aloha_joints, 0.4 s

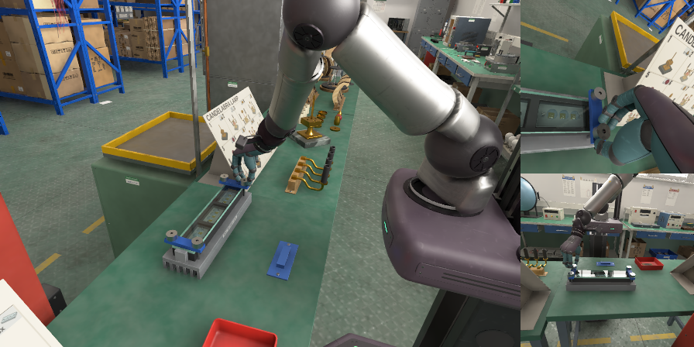R joints -26 55 -53 116 -57 -26 94, 519 -150 914, 0 0 -100, 87 -50 0, 21, tips 14 28 125, 24 65 126, 5 63 125, -10 43 56, -22 41 51. Torso joints 751. Base. Camera 258 587 1376, 24 -84 -49, -95 -30 4
[-0.448, 0.962, -0.917, 2.026, -1.002, -0.460, 1.641, 0.22, 0.014, 0.028, 0.125, 0.024, 0.065, 0.126, 0.005, 0.063, 0.125, -0.010, 0.043, 0.056, -0.022, 0.041, 0.051, 0.751, 0.000, 0.000, 0.000]

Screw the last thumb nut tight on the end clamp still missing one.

[-0.283, 1.024, -0.965, 1.954, -1.158, -0.961, 1.186, 0.40, 0.015, 0.020, 0.124, 0.024, 0.074, 0.125, 0.007, 0.073, 0.126, -0.010, 0.041, 0.062, -0.021, 0.040, 0.055, 0.752, 0.000, 0.000, 0.000]
